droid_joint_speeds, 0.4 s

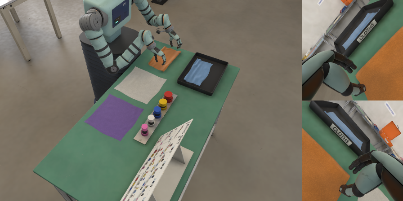R joints 27 8 -44 120 32 -130 97, 409 -26 54, 9 -1 -100, 99 -6 9, 38, tips 12 14 104, 18 65 105, 3 65 106. L joints 14 28 -21 132 43 -108 68, 419 180 54, 9 -1 -100, -99 7 -9, 38, tips 12 -14 105, 18 -65 106, 3 -65 105. Torso joints 255. Base. Camera 982 -1135 1103, -33 56 -76, 87 50 0

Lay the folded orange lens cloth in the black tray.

[0.26, 0.14, 0.12, -0.27, 0.39, 0.14, -0.03, 0.51, 0.000, 0.000, 0.000, 0.000, 0.000, 0.000, 0.000, 0.000, 0.000, 0.25, -0.12, 0.05, -0.34, 0.20, -0.18, 0.05, 0.51, 0.000, 0.000, 0.000, 0.000, 0.000, 0.000, 0.000, -0.003, 0.000, 0.001, 0.000, 0.000, 0.000]
